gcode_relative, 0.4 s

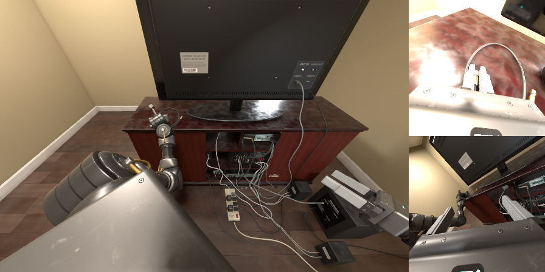R 493 -48 836, 25 97 -7, 87 -25 -43, 110. L 440 805 648, 40 79 -46, 90 -43 4, 12. Head 45 41. Camera 110 59 1161, 53 53 -66, 70 -71 0

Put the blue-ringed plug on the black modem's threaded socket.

T2 G91 G1 X-0.6 Y-1.2 Z15.4 A0.0 B0.2 C0.0 S0.4
